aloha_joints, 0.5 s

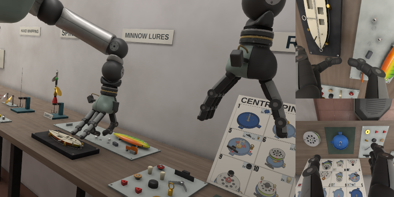R joints -16 107 3 122 -70 7 37, 375 -454 238, 0 0 -100, 0 100 0, 126, tips 0 -75 145, 23 74 147, 0 74 147, -23 74 147. L joints 77 10 -106 78 -72 -4 -27, 492 32 55, -9 1 -100, 99 -8 -9, 13, tips 0 16 129, 23 -100 131, 0 -14 131, -23 -100 132. Torso joints 818. Base. Camera -149 -572 324, 83 55 -13, 56 -82 13
[1.350, 0.181, -1.855, 1.357, -1.253, -0.066, -0.470, 0.10, 0.000, 0.016, 0.129, 0.023, -0.100, 0.131, 0.000, -0.014, 0.131, -0.023, -0.100, 0.132, -0.282, 1.869, 0.054, 2.137, -1.215, 0.115, 0.637, 1.00, 0.000, -0.075, 0.145, 0.023, 0.074, 0.147, 0.000, 0.074, 0.147, -0.023, 0.074, 0.147, 0.818, 0.000, 0.000, 0.000]

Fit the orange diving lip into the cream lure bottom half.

[1.339, -0.170, -1.903, 0.816, -1.243, 0.082, -0.640, 0.10, 0.000, 0.017, 0.129, 0.023, -0.104, 0.128, 0.000, -0.014, 0.130, -0.023, -0.102, 0.129, -0.281, 1.870, 0.054, 2.139, -1.216, 0.115, 0.640, 1.00, 0.000, -0.075, 0.145, 0.023, 0.074, 0.147, 0.000, 0.074, 0.147, -0.023, 0.074, 0.147, 0.818, 0.000, 0.000, 0.000]
